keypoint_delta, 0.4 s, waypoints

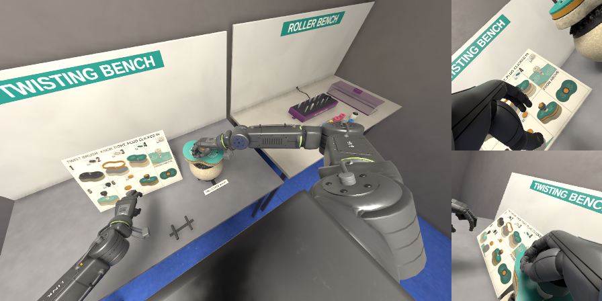R -111 508 361, -45 88 -17, -85 -36 38, 0, tips 14 45 101, 17 52 103, 4 46 103, -10 58 100, -22 61 91. L -343 598 203, -17 90 40, 16 43 -89, 41, tips 12 -12 104, 20 -66 106, 5 -67 105, -8 -34 55, -18 -33 50. Base. Head -31 52. Camera 789, 0 79 61, 100 0 0

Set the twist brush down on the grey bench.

R547517485490495496484490501t498523486i500492497m500498499r501495499l502498500 L501500500501501496499498504i500500500m499500500r500500500l500500499 E500500
